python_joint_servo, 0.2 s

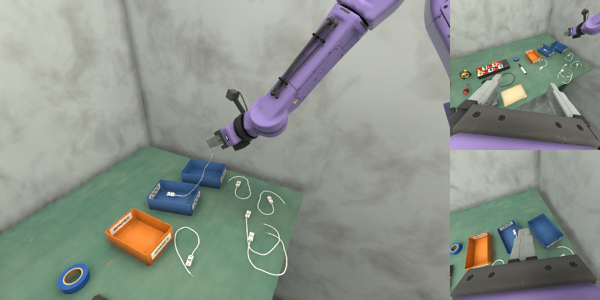R joints 166 32 -37 120 15 34 139, 449 -618 234, 55 -60 -58, -74 -68 0, 0. L joints 127 51 71 121 100 34 -15, 488 5 402, 40 -75 -52, -92 -36 -19, 94. Torso joints 779. Camera 516 -59 540, -16 -85 -51, -98 18 0
right.servo_j([2.903, 0.552, -0.640, 2.099, 0.255, 0.591, 2.430])
right.gripper.move(0.000)
left.servo_j([2.214, 0.893, 1.233, 2.106, 1.752, 0.588, -0.265])
left.gripper.move(0.094)
torso.move(0.779)

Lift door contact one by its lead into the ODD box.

pass
